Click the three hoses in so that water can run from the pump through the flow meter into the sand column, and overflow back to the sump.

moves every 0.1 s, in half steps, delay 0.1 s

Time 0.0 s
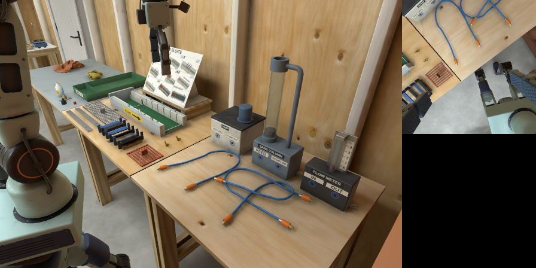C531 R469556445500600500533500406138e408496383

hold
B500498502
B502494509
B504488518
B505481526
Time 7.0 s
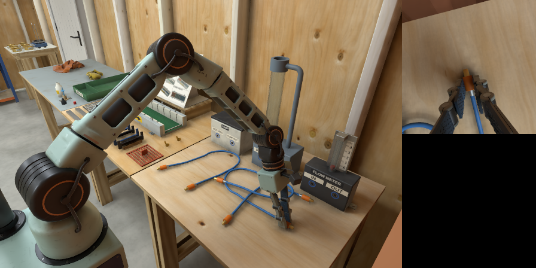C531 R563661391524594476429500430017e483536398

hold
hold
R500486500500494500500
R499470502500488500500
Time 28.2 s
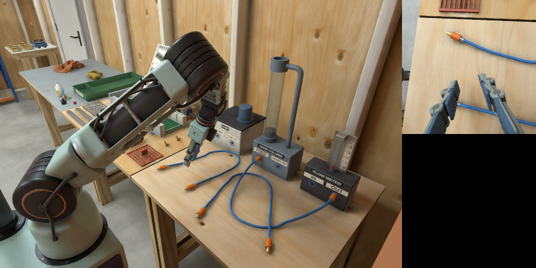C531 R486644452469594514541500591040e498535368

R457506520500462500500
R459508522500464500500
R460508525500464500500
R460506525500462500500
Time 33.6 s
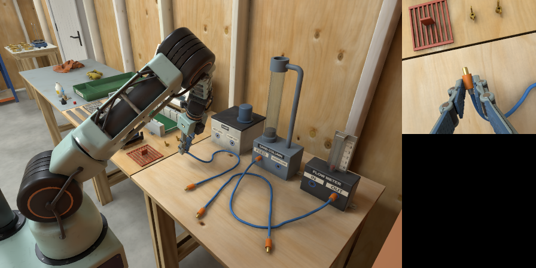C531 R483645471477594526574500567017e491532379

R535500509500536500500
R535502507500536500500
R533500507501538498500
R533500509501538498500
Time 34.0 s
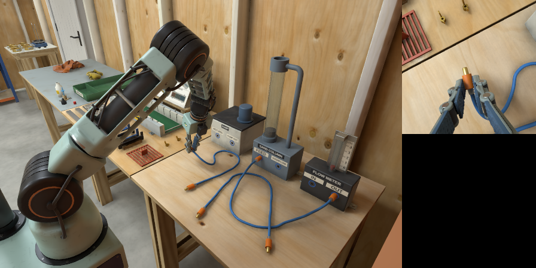C531 R490646473484593532590500543017e488528380

R533500509501538498500
R535500507500538500500
R533502507500538500500
R533502509501538498500
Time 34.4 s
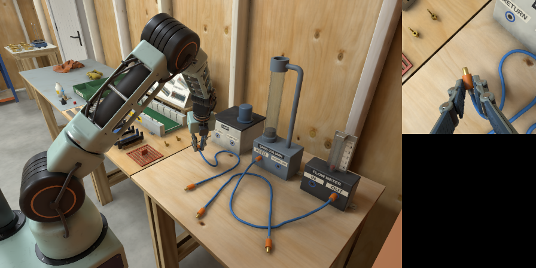C531 R498646475494593535599500515017e484526384

R533500509501536498500
R535500507501536498500
R535502507501538498500
R533502509500538500500
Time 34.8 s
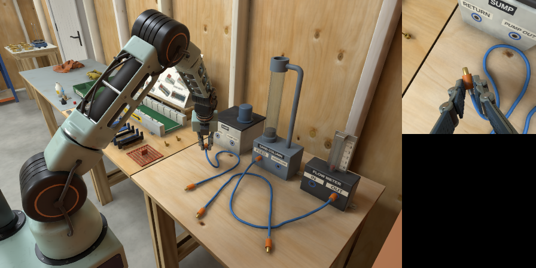C531 R505646477505593536599500487017e478524389

R532502511501538498500
R532504511501536498500
R532506511500538500500
R532508511500538500500
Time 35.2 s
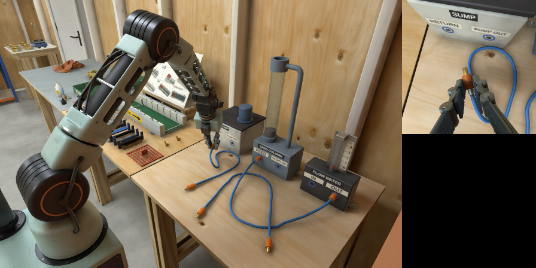C531 R512647479515593533591500459017e472525396

R529510514501536498500
R527512515501536498500
R523512514501534498500e478520536
R519510513501528498500
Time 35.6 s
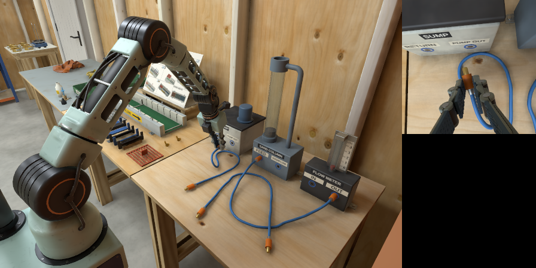C531 R519649482523593528577501436017e467529404

R514510510501520498500
R510508509501512498500
R507506506
R504502501500502500500
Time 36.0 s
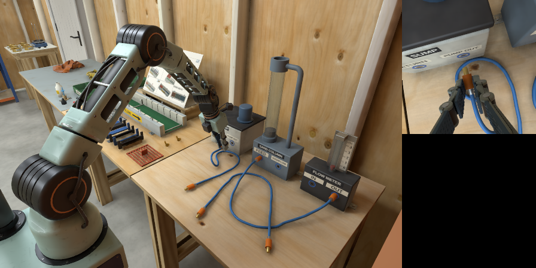C531 R521651484527593525567500426017e466532408

hold
hold
hold
hold
R507500504
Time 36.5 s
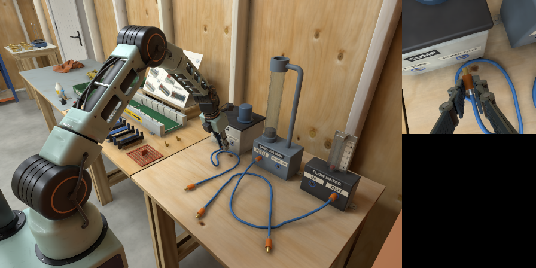C531 R522651484527593525567500426017e466532408

R514500508
R518500511
R515500512
R515500514
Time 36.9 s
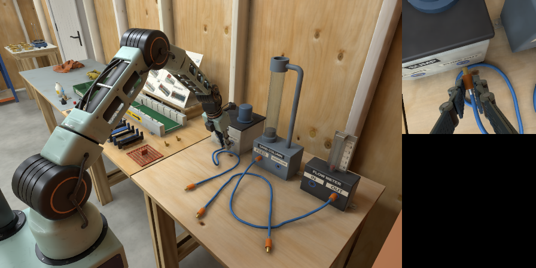C531 R525651487527593525567500426017e468535409

R513500512
R513500512
R517498513
R521500516
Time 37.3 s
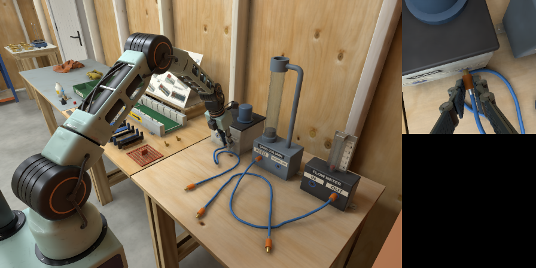C531 R527651489526593524567500426017e469538410

R522500518501500498500
R524500519
R525500521
R522500518
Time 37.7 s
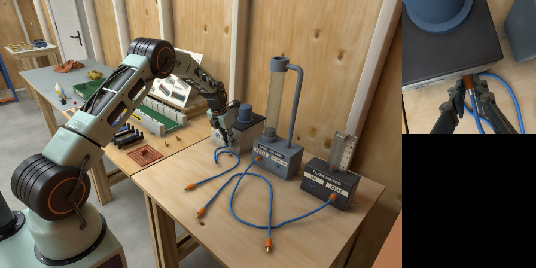C531 R528651490526594522567500426017e471540411

hold
hold
R514500510
R506500502
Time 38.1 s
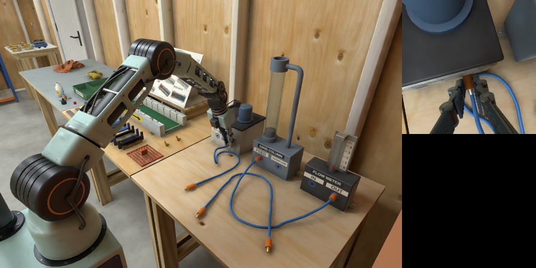C531 R528651490526594523567500426017e471540411

R501500498
R499498496
R499498496
hold
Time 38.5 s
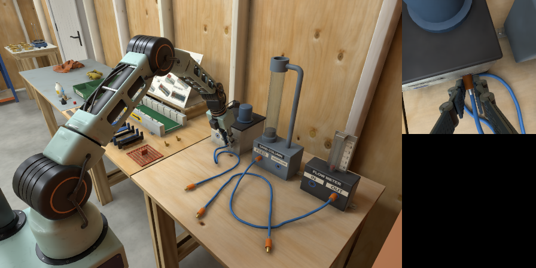C531 R528651490527593525567500426017e470538410

hold
R499498496500500500523
R501498498
R502498501
R499496502
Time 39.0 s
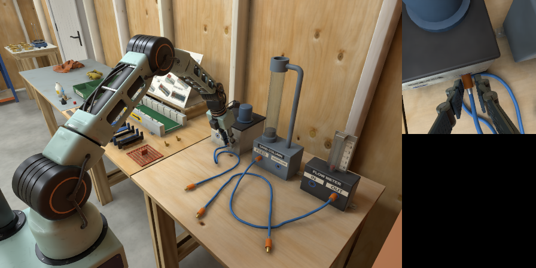C531 R529651489527593525567500426036e470538410

R495484497500496500500
R488470491500490500500
R487468486500480500500
R488470484500470500500
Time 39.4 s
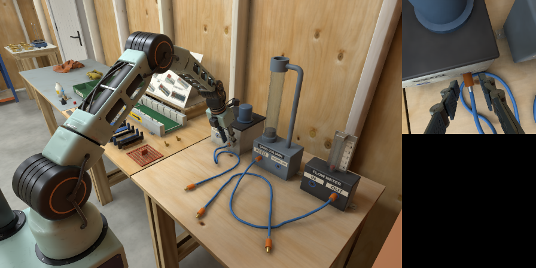C531 R527646488526593526571500430040e470533406

R486476482499464502500
R485480477499462502500
R486484476499462502500
R486488474499464502500
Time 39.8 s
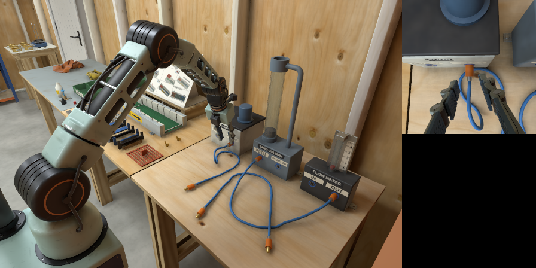C531 R524641484518593532588500452040e476528396

R487492472499464502500
R487496470499464502500
R488498468500462500500
R490502468500464500500
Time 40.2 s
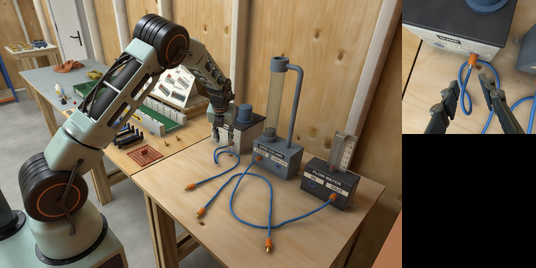C531 R521640477508593535597500478040e482526386

R490504468499464502500
R490506468499462502500
R488506468499462502500
R488504468499464502500
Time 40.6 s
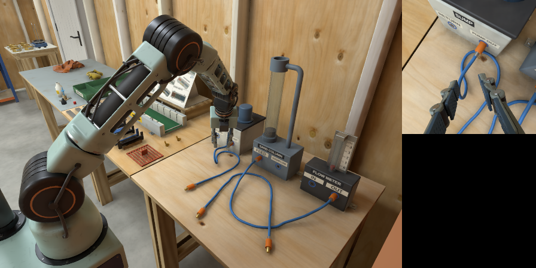C531 R519640470498593536600499506040e489528377

R490504468499464502500
R490504468500464500500
R490504468500464500500
R488506466499464502500
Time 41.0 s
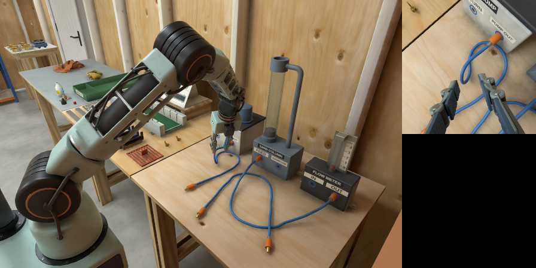C531 R516641463489593534594499533040e494530370

R490506466499464502500
R490504468498462499500
R488504468498462499500
R488504468499464502500
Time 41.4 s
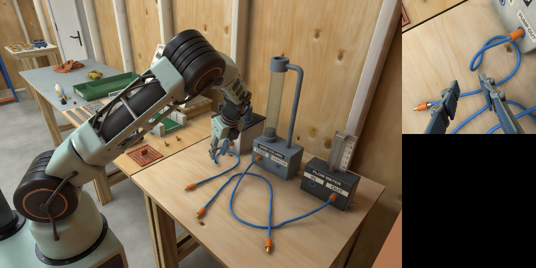C531 R514642456480594529581499558040e498533365

R490504466499464502500
R490504466500464500500
R490504468500464500500
R490506466498462499500
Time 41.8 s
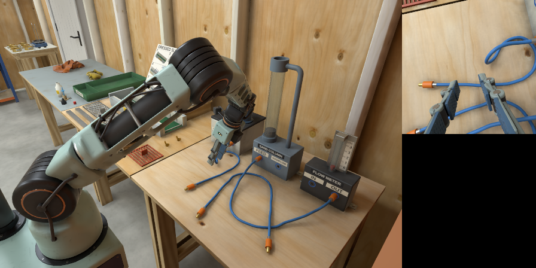C531 R512643449473594522562499578040e501536361

R490506468500464500500
R490504468500464500500
R490504466499464502500
R490504468498464501500
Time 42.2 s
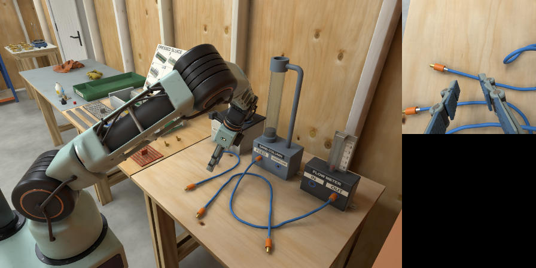C531 R510644441468594514538499593040e503538359

R490504466498464499500e508512492
R490504466500462500500
R490504466500464500500
R488506468500464500500
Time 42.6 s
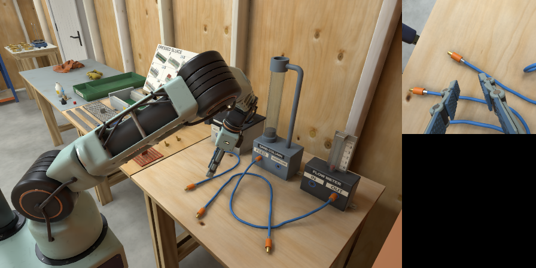C531 R508645434465594504511500599040e504540357

R490504468500462500500
R490504466500462500500
R490504466498464499500
R490504466498464499500
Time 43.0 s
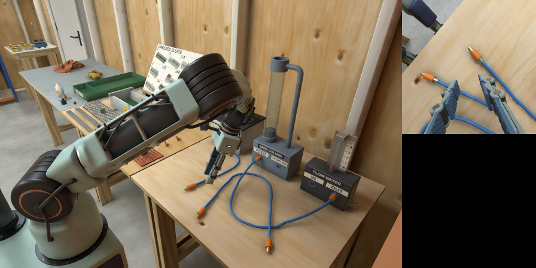C531 R506646427466594494482500598040e504540356

R492504469500464500500
R490504466500464500500
R490504466500464500500
R490504468500464500500
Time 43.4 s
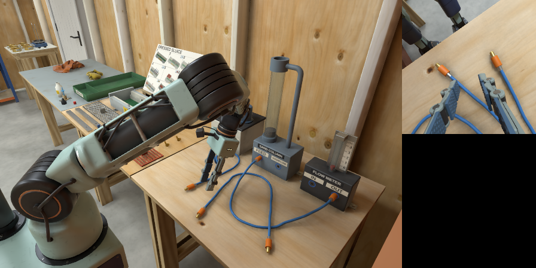C531 R503647419469594485456500590040e504539355

R492504467500464500500
R490504466498462501500
R490504468498464501500
R491504471500464500500
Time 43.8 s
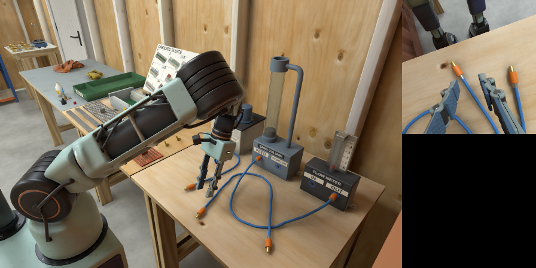C531 R501648412474594477433500574040e503538353

R493502471500468500500
R494502476500474500500
R494502482500480500500e501500490
R497502487500486500500
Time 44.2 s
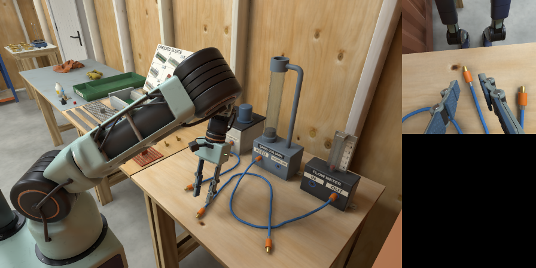C531 R500649406481594472418500557040e503537351

R498502493
R499500498500498500500
R500500500
hold
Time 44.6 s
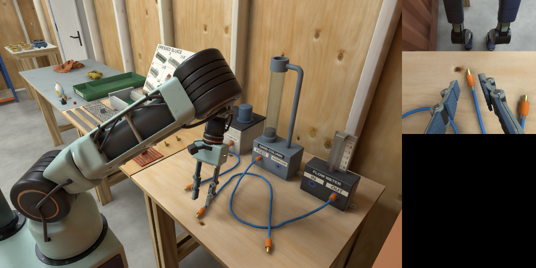C531 R499649405482594471415500553040e503537351

R500504500
R501520498
R501538496
R501546498
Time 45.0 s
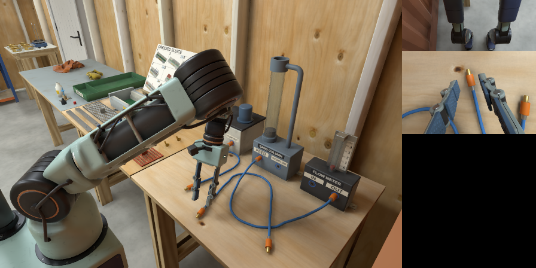C531 R500652405482594471415500553040e504539351

R499544498500502500500
R498534499
R500524500
R502512501
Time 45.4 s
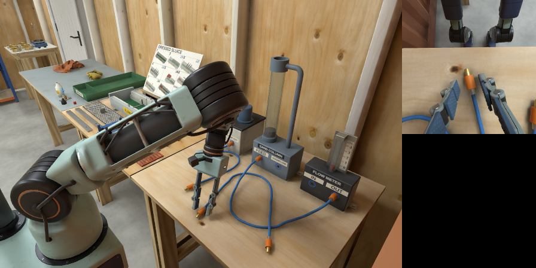C531 R499660404481594471416500554040e506544353

R500504500
hold
hold
R500502500500500500490
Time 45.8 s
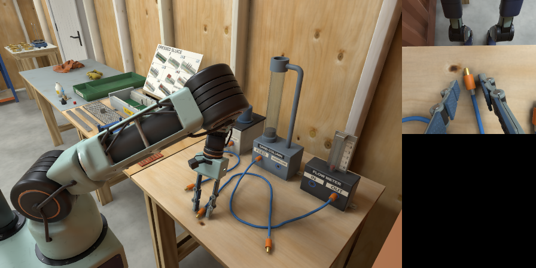C531 R500661404482594471416500554040e506544353

R500502500500500500490
R500502500500500500490
R500502500500500500470
hold
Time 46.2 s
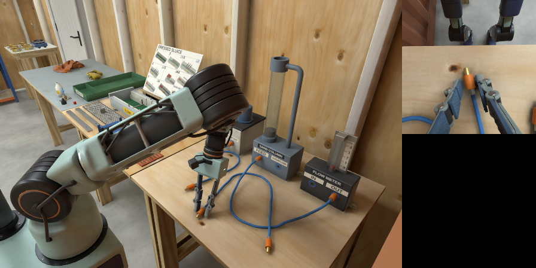C531 R500661405482594471416500554020e507544354

hold
hold
hold
hold
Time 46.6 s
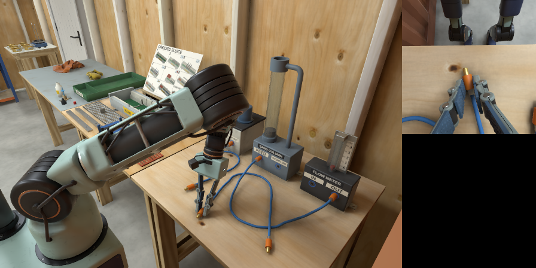C531 R500661405482594471416500554017e507544354

hold
R500484500500504500500
R500468500500512500500
R500460500500522500500
R499462504500532500500
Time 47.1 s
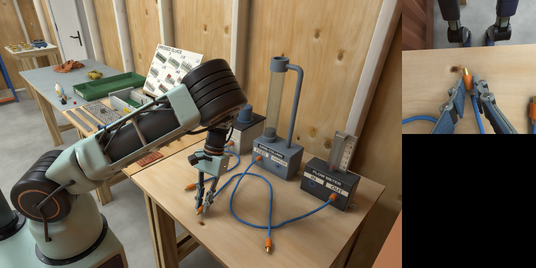C531 R500656405479594473421500561017e505540351

R499462510500536500500
R500464516499536502500
R500466523499538502500
R499472529499538502500e497494497
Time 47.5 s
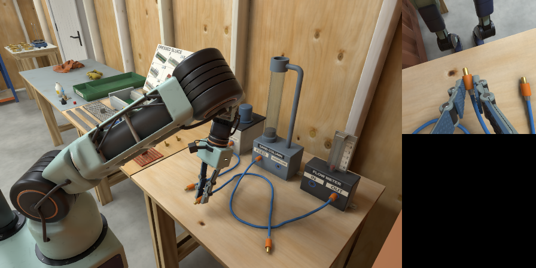C531 R499648408472594480441500581017e502536349

R499478533500536500500e499498502
R501484535500536500500
R500488539500536500500
R499492541500536500500
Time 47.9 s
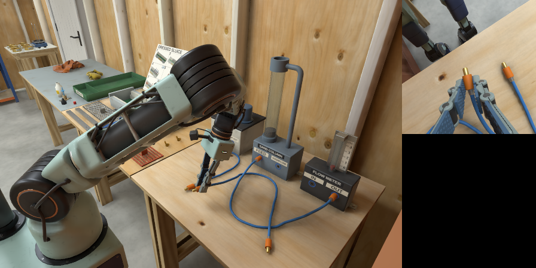C531 R499644416467594488466500594017e502535350

R501496542500536500500
R500496539500536500500
R499496541501536498500
R500496539501536498500
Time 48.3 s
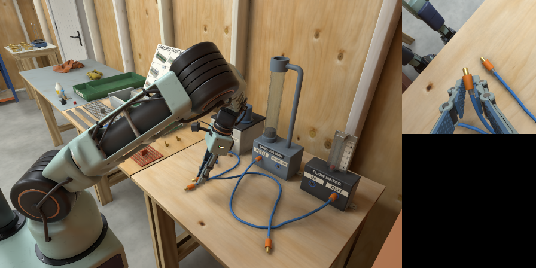C531 R499643425466594497493500600017e501534353

R502496540500536500500
R501494542502536501500
R501496542502536501500
R499496541500538500500
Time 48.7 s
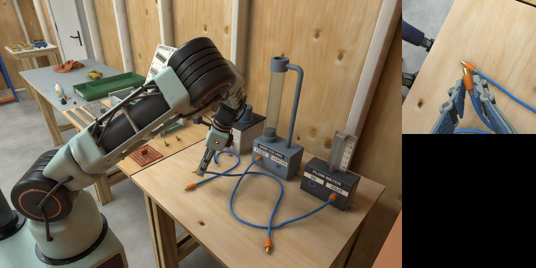C531 R499642434466594507520500598017e500533356

R499496541500538500500
R502494540501536498500
R502496540501536498500
R499496541500536500500
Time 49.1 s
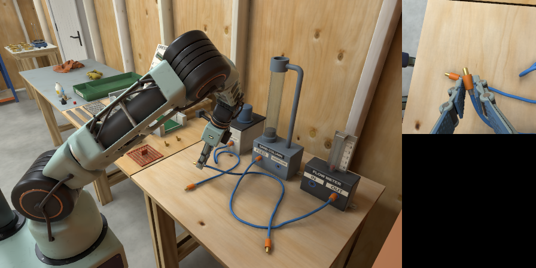C531 R499641443470594516547500588017e498531359

R500496539500536500500
R502496540502536501500
R501494542502536499500
R501496542501536498500
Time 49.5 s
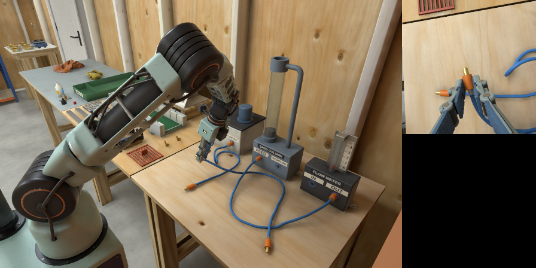C531 R500640452475594524570500572017e495528364

R499498541500536500500
R502498540500536500500
R502498540500536500500
R500500539501536498500
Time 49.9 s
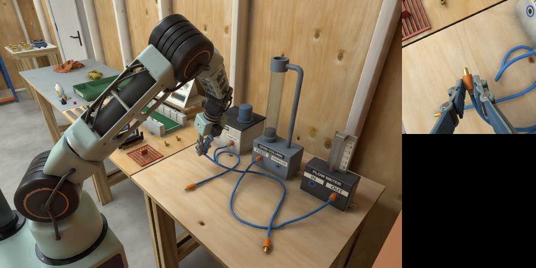C531 R500640461482594530587500550017e490526370

R500502539501538498500
R500502539500536500500
R501504542500536500500
R502506540501536498500
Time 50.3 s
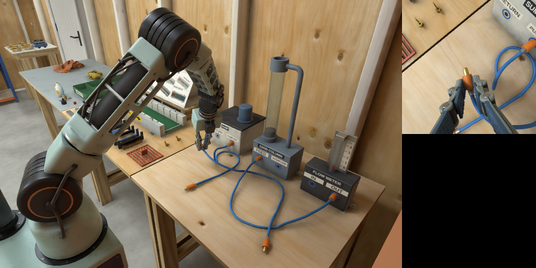C531 R500640470491594534597501524017e484524378

R502506540501536498500
R502506540501538498500
R500508539500538500500
R500508539500536500500
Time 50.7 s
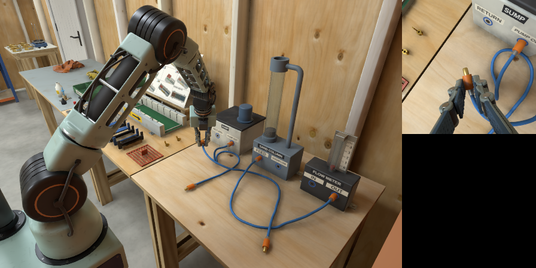C531 R500642479501594535600501496017e477523388

R502508540501536498500
R502510540501538498500
R502512538501538498500
R505512536501536498500
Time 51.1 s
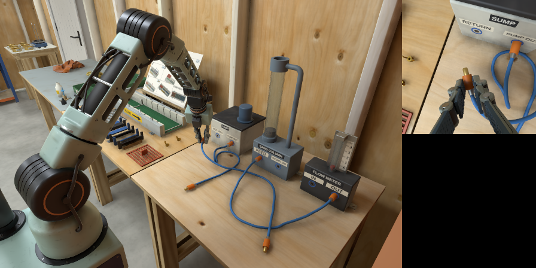C531 R500644488511594533595500468017e468525399

R507510537501536498500
R507512537501536498500
R512516534501536498500
R514516533500536500500
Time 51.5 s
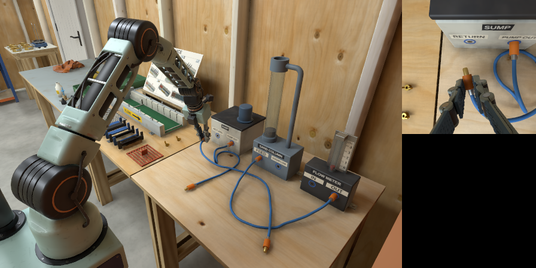C531 R502647496520594529583500444017e459530410

R516514527500532500500
R517514521501526498500
R515512514501520498500
R512510509500514500500
